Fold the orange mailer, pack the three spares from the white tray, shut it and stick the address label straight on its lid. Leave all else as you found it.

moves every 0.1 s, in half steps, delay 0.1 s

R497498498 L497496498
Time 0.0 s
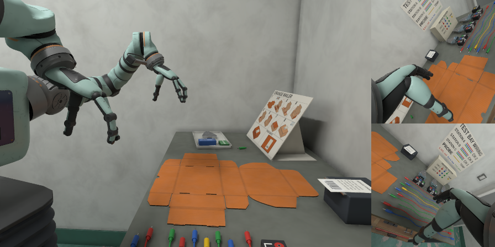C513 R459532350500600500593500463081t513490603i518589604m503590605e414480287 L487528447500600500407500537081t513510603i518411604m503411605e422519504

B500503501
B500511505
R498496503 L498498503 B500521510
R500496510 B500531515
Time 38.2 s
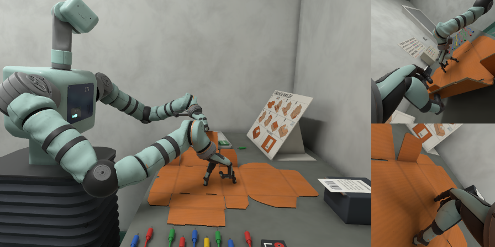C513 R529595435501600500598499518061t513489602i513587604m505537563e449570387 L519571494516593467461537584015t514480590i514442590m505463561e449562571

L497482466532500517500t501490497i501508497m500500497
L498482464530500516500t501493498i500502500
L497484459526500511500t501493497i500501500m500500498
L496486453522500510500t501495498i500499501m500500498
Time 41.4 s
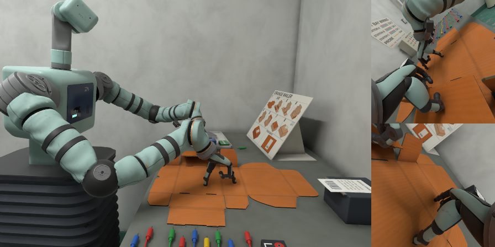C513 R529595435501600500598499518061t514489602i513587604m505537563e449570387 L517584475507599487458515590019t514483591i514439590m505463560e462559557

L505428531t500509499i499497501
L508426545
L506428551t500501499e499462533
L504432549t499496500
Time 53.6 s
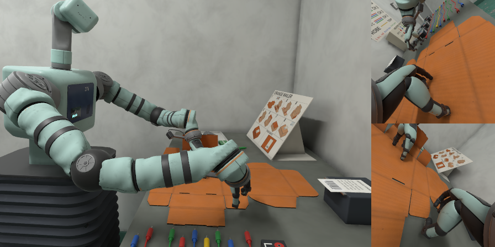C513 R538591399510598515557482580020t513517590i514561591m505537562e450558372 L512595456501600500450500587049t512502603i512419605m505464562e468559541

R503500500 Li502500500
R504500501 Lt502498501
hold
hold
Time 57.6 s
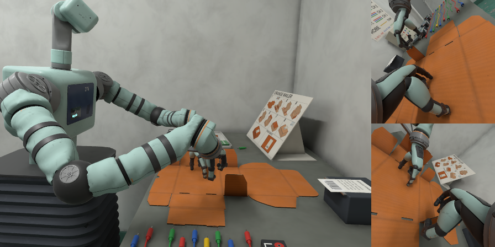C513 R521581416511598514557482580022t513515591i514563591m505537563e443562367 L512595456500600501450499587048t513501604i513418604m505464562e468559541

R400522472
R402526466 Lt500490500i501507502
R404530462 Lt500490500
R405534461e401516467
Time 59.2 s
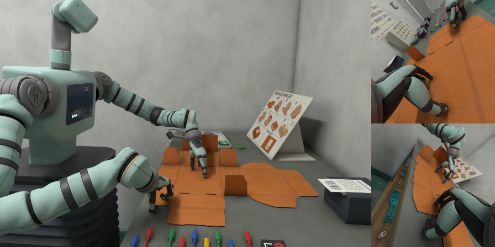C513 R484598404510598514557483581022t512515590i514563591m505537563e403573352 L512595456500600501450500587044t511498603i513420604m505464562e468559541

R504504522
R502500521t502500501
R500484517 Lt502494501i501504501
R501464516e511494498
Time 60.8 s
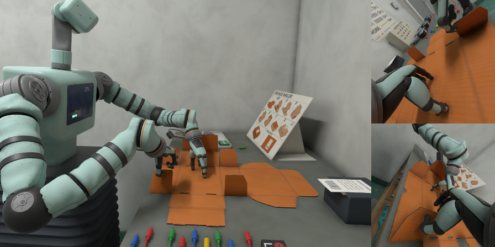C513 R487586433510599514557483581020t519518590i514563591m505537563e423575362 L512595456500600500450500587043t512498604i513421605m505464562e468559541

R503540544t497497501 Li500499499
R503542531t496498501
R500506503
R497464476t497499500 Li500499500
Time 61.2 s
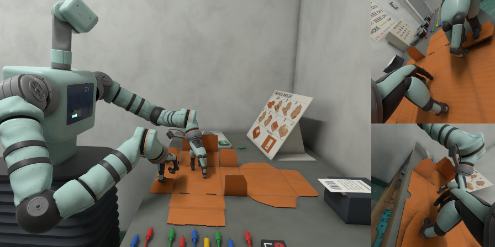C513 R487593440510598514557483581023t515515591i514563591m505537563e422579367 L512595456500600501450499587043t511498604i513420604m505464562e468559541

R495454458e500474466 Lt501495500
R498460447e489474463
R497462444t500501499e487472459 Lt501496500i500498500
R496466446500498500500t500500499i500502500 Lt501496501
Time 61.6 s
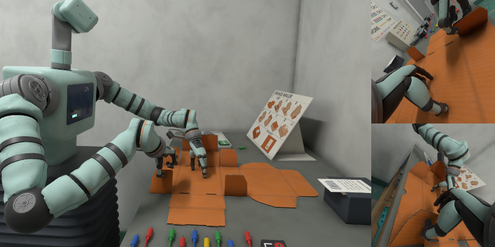C513 R487584430510598514557482580023t513514591i514563591m505537563e422574360 L512595456500600501450499587043t511498604i513420604m505464562e468559541

R498478462492488497500
R498488479485476494500t500498500i500503500
R498494489483472493500
R498494489481472492500t500497500i500503500
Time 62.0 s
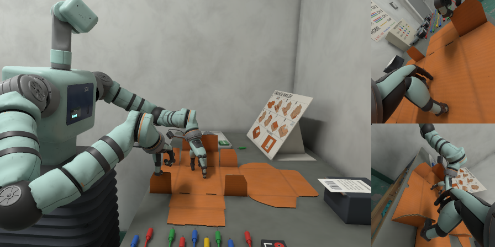C513 R485580423512599509546487588025t513514590i513565591m505537563e421568353 L512595456500600501450499587043t511498604i513420604m505464562e468559541

R498494489481470492500 Li500497500
R497494490483472493500
R497496493491484496500
Lt501497501
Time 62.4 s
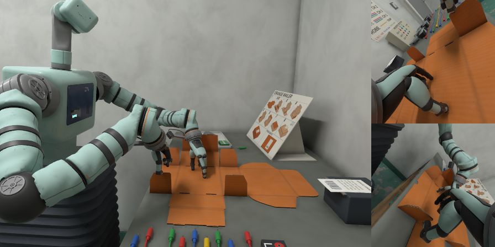C513 R485579420518598499526496597028t513511590i513568591m505537563e425562351 L512595456500600501450500587043t511498604i513420605m505464562e468559541

Li500496500
hold
Lt501497500i500497499
Rt500498503i499502504m500500503
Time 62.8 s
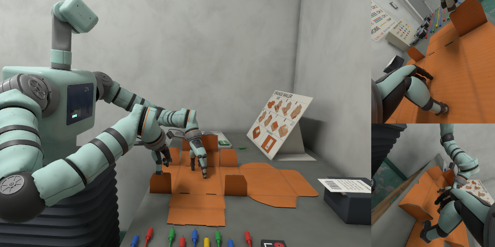C513 R485579420518598499526496597029t513511590i513568591m505537563e425562351 L512595456500600501450499587045t511498604i513418605m505464562e469559541

Rt502493509i500509511m499504518 Lt501497500i500499499
Rt500486513i502516513m498523537
Rt499482510i503515509m498544538
Rt500486505i505511503m499545524 Li500501500
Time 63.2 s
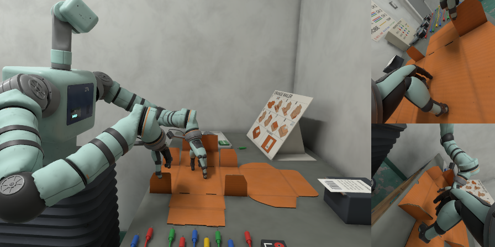C513 R485579420518598499526496597050t514501602i514582604m504546591e425562351 L512595456500600501450499587045t511498604i513417604m505464562e469559541

Rt499492500m500533507
Rt499497499m500517500
Li500502501
hold
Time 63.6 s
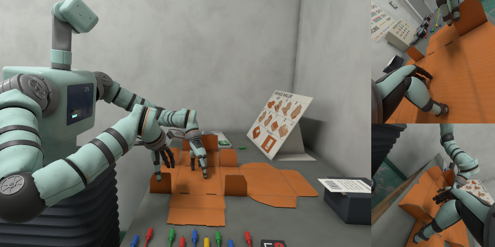C513 R485579420518598499526496597081t513490603i518587605m503589606e425562351 L512595456500600501450499587046t511499604i512418604m505464562e469559541

Rt500499500 Lt501496501
hold
Rt500502501i500499500m500497500 Li500503501
R502500501 Li501503501
R500502503i500498500
R499502502i500502499m501500500 Li501503500
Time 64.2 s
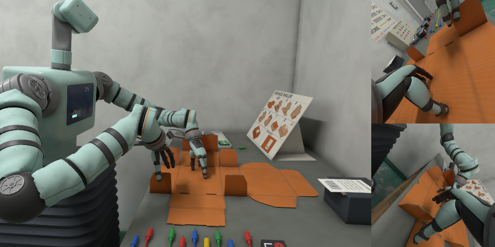C513 R485579420518598499526496596081t513491604i518583606m503587605e425562351 L512595456500600501450499587045t511499604i512418605m505464562e469559541

R500502500t500505501i500501500m500498500
R500502500t500502501i500504499 Li501504500
Rt500506500i500500499m500495500
R500502503t500505500m500495500
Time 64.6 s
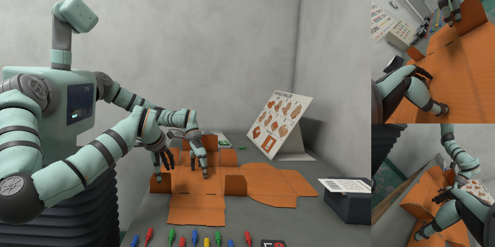C513 R485580419518598499526496596078t513494605i518583606m503586605e424563351 L512595456500600501450499587046t511499604i513418604m505464562e469559541

Ri500496500m500495500
R499502502t500504500i500497500m500495500 Li500505501
R499502502t500504500i500496500m500495500
R500502500t500504500m500495500e498508506
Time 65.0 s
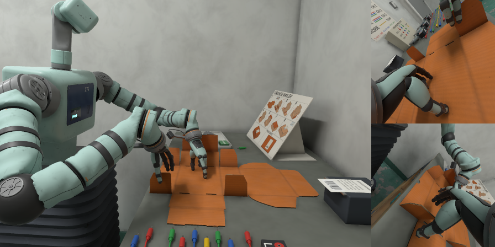C513 R485581419518598499526496597068t513500605i518580606m503580605e424563351 L512595456500600501450499587046t511499604i513418604m505464562e469559541

R500502500t500504500i500495500m500495500
R499502502t500504500i500497500m500495500 Li501506502
R500502503t500504500i500495500m500495500
R500502503t500504500i500496500m500495500
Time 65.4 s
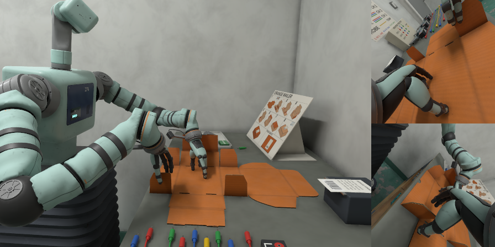C513 R484582419518598499526496597057t513505605i518575606m504573605e423565352 L512595456500600501450499587046t511499604i512418604m505464562e469559541

Rt500504500i500495500m500495500 Li501506501
R500502500t500504500i500492500m500495500
R500502500t500506500i500495500m500495500
R499502502t500504500i500496500m500495500
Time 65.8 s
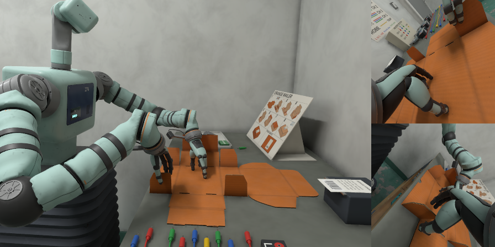C513 R484582419518598499526496596046t513509605i518568606m504567605e422565352 L512595456500600501450500587046t511499604i513419605m505464562e468559541

R499502502t500506500i500495500m500495500
Rt500504500i500494500m500495500 Li501506501
R502502501t500504500i500494500m500495500
Rt500504500i500493500m500495500 Li501507500
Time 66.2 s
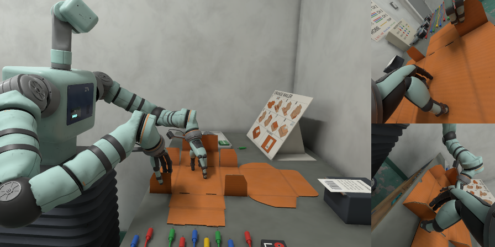C513 R484583419518598499526496596035t513515605i517563606m504562605e422565352 L512595456500600501450500587046t511499604i513419605m505464562e468559541

Rt500504500m500496500
R499498502t500505500
Rt500501500
Rt500506498i500496498m500497499
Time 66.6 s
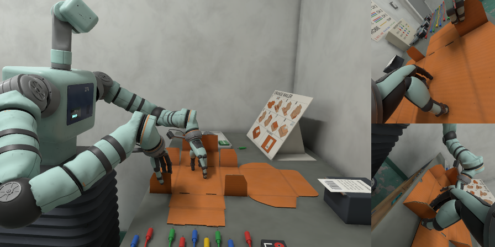C513 R484583419518598499526496597024t513520605i517556606m504557605e422565352 L512595456500600501450499587045t511499604i513419604m505464562e469559541

Rt500502500i500498500m500497500
Rt500502500i500498500m500499500 Li501506501
Rt500507499i500495499m500499499
Rt500501500i501500500m500499500
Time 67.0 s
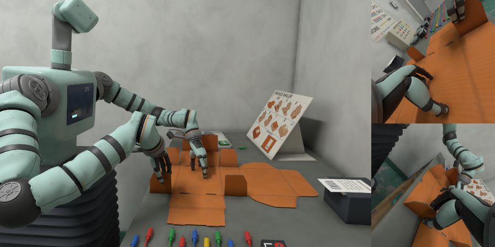C513 R484583419518598499526496596018t513523604i517552605m504554605e422565352 L512595456500600501450499587045t511499604i513419604m505464562e469559541

Rt500502500i500498500 Li501506502
Rt500505499i500496499m500497500
Rt500503500i500499500m500497500
Rt500504499i500497499m500498499
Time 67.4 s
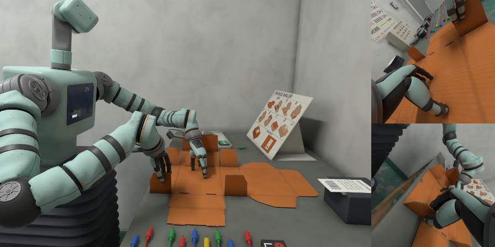C513 R484583419518598499526496597011t513527604i518549605m504552605e422565352 L512595456500600500450500587045t511499604i513419605m505464562e468559541

Rt500498501i500502501m500499500
Rt500502500i500499500
Rt500507498i500496499m500498500
Rt500502500i500498500m500497500 Lt501495501
Rt500502500i500498500m500499500
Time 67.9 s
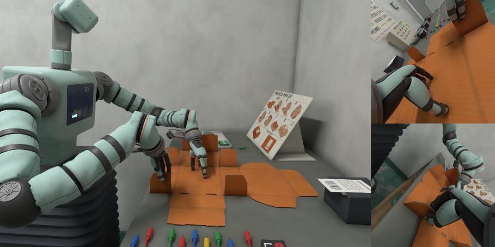C513 R484583419518598499526496597004t513532603i518547604m504549605e422565352 L512595456500600500450500587045t511499604i513419605m505464562e468559541

Rt500497502i500501501m500499501 Li500506500
Rt500501500i500499500m500499500
Rt501508497i499494498m500496499
Rt500501500i500499500m500499500
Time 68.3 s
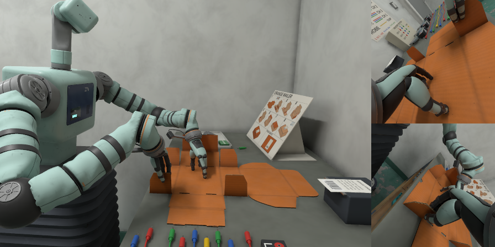C513 R484583419518598499526496596003t513532604i518546605m504548605e422565352 L512595456500600501450499587045t511499604i512420604m505464562e469559541

Rt500506498i500497499m500498499
Rt501512496i500493497m500496498 Li501505501
Rt502516493i499491496m500495497
Rt502515494m500495497
Ri499491496m500494497 Lt501495500
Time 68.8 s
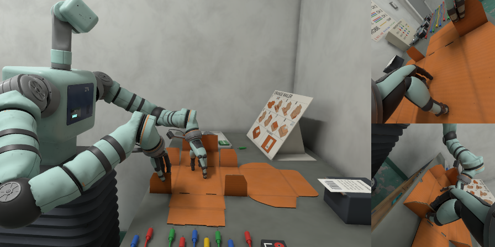C513 R484583419518598499526496597000t513534603i517545604m504547604e422565352 L512595456500600501450499587045t511499604i513420604m505464562e469559541

R503496502
R515494503m500494498
R528490505
R534492504
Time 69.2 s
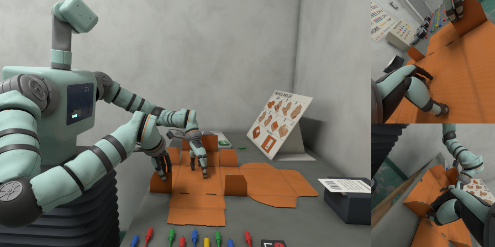C513 R485583419517598499526496597000t513534603i517544604m503547604e423565352 L512595456500600501450500587045t511499604i513419604m505464562e468559541

R537496504
R539500503
R539506503
R537512504 Lt502495501
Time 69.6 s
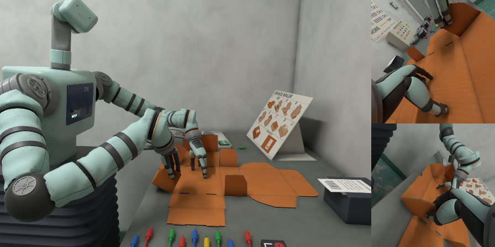C513 R492582420517599499526496597000t514534603i517544604m503547605e429564355 L512595456500600501450500587045t510499604i512419604m505464562e468559541

R537516504
R533520501e513514524
R529524501
R524528500
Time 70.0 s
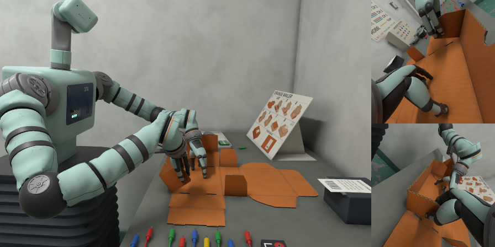C513 R500586420517599499526496597000t513534603i517544604m503547605e433566360 L512595456500600501450500587045t511499604i513419604m505464562e468559541

R522528500t500511496i500494498m501495497 Lt502495501
R514520500t500504499i500498499m500498499 Li501506501
Rt501499500i500501500m500501500
Rt501499500
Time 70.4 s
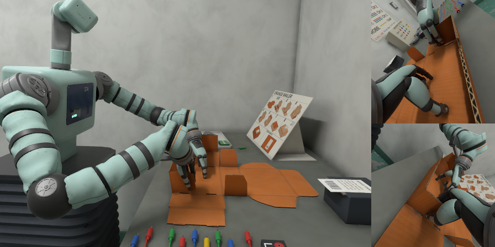C513 R503590420517599499526496597000t513533604i517544604m503548605e433568361 L512595456500600501450500587045t511499604i513419604m505464562e468559541

Rt501501500
Rt500500499m500501500
Rt500496500i500504501m500504500 Lt502495501
Rt499495501i501505501m500503500
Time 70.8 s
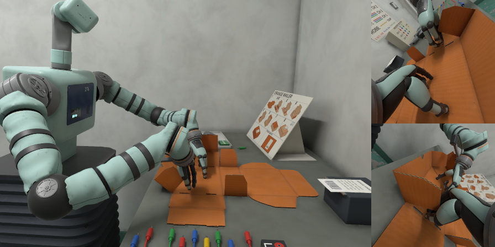C513 R503591420518598499526496597002t513533603i517545604m503549605e433568362 L512595456500600501450500587045t511499604i513419604m505464562e468559541

Rt499495501i501505501
Ri501504501
R502494501t500496501i500504501m500502500 Li501506502
R507474497i500504501m500503500
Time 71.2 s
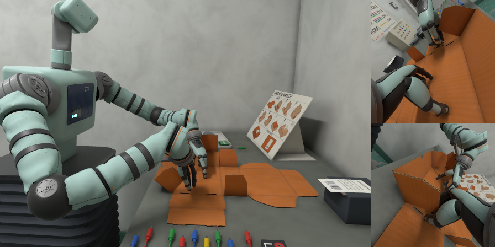C513 R503591420518598499526496596011t513528604i518550605m503552605e433568362 L512595456500600501450499587045t511499604i513419604m505464562e468559541

R516452494t500497500i500503500
R523446492t500496500i500504500m500503500
R529448491t500499500i500501500m500501500
R542456493t500497500i500503500m500503500 Li500506500
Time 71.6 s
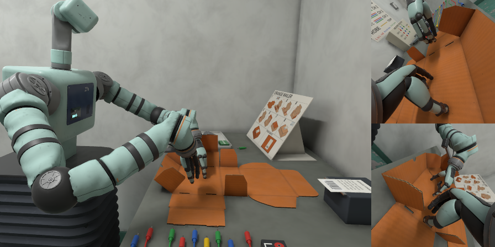C513 R507581418518598499526496597019t512524605i518555605m503555605e439561360 L512595456500600500450500587045t511499604i513420605m505464562e468559541

R553464493 Lt501496501
R569474492t500497500i500503500m500503500e548476533
R581480493i500501500e554474545
R585484494t500498500i500501500e556468549
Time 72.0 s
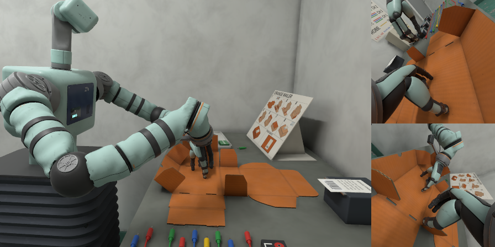C513 R518574416517599499526496597023t512522605i518557605m503557605e446556364 L512595456500600501450500587045t511499604i513420605m505464562e468559541

R581486493498500499500i500501500
R551492497
R517496500 Lt501496500i501505500
hold
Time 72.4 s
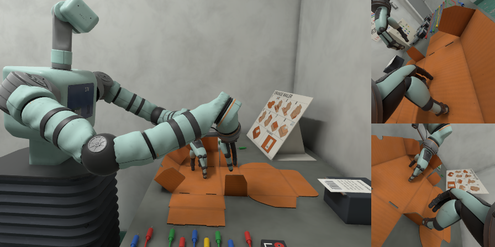C513 R534572415517599499526496597026t512520605i518559606m503558605e456549373 L512595456500600501450500587045t511499604i513420605m505464562e469559541

hold
R502514501t501502500i500499500m500499500
R502528501t501506499i500496499m500498499
R500532503t500503500i500497500m500497500
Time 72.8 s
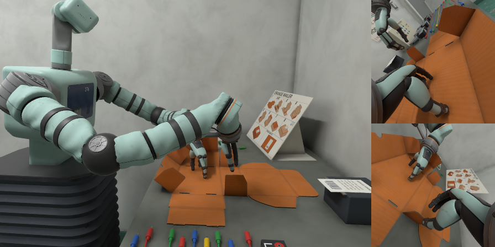C513 R534574415517598499526496597025t513521605i518558606m503558605e456550374 L512595456500600501450499587045t511499604i513419604m505464562e469559541

R500532503t500503499i500497499m500498499
R500534500t500508498i500495499m501497499 Lt501495501i500505502
R500532500t500502500i500497500m500497500
R500518503t500504499i500498500m500499500
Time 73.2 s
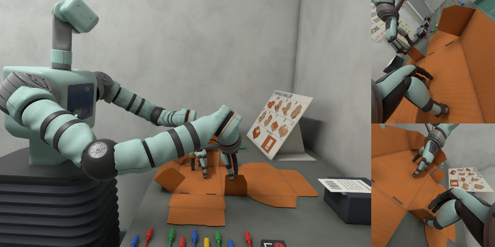C513 R534582414517598499526497597015t513527603i518553604m503555604e455554375 L512595456500600501450500587045t511499604i513419604m505464562e468559541

Rt500497501i500501501m500500501
Rt500501500i500499500m500499500
Rt501506498i500495498m500497499
Rt500502501i500497500m500496500
Rt500502500i500498500m500499500 Li500505500
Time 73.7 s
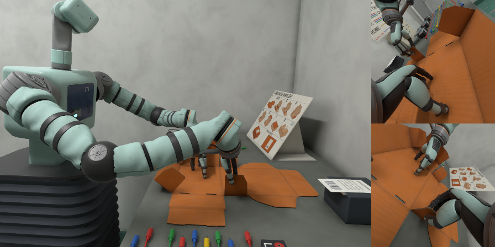C513 R534583415517598499526497597009t513530603i518550604m503552604e455554375 L512595456500600500450500587045t511499604i513419605m505464562e468559541

Rt499496502i500502502m500500501
Rt499500500i499500500m500499500
Rt500506498i500496498m500497499
Rt500501500i500498500m500499500 Li501505501
Rt501505498i500496499m500499499
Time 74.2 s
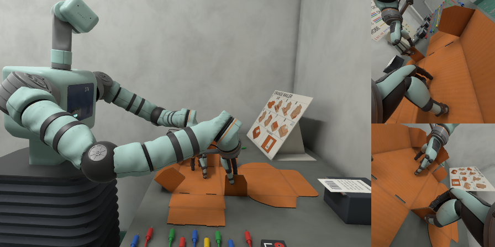C513 R534583415517598499526497597007t513530604i517549605m503550605e455554375 L512595456500600501450499587045t511499604i512419604m505464562e468559541

Rt501510497i500493498m500497499
Rt500498501i500500501m500499500
Rt500499500i500500501
Rt501506498i499495498m500498499
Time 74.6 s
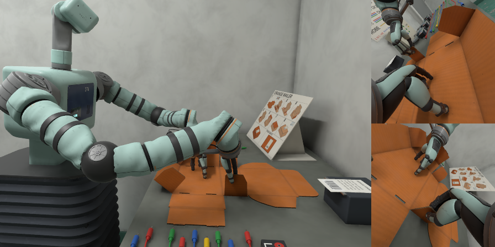C513 R534583415517598499526497597003t513533603i518547605m503549604e455554375 L512595456500600501450499587045t511499604i513419604m505464562e468559541

Rt502516494i499489495m500494498
hold
hold
Rm501495498
